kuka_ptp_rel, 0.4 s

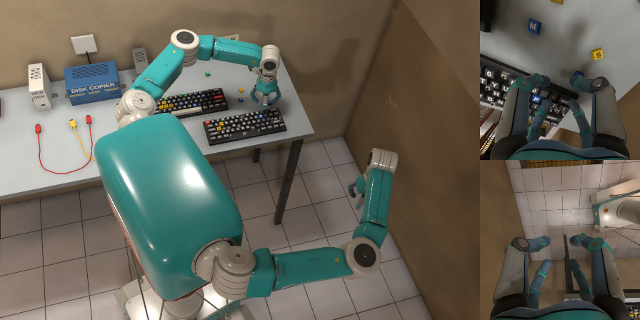R joints 74 39 -56 72 -103 98 107, 565 -211 934, 1 0 -100, -45 89 -1, 44, tips 0 -29 123, 29 0 124, 0 29 123, -29 0 123. L joints 72 55 -71 76 -92 81 90, 549 323 874, 0 -1 -100, 57 82 -1, 43, tips 0 28 123, 29 0 123, 0 -28 123, -29 0 123. Torso joints 426. Base. Camera -177 -582 2194, 32 45 -83, 86 -52 5

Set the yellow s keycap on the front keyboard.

R: GRIP(44.0)
L: PTP_REL {A1 1.50, A2 -4.21, A3 -0.02, A4 -15.76, A5 1.20, A6 0.69, A7 -27.48}
L: GRIP(44.2)
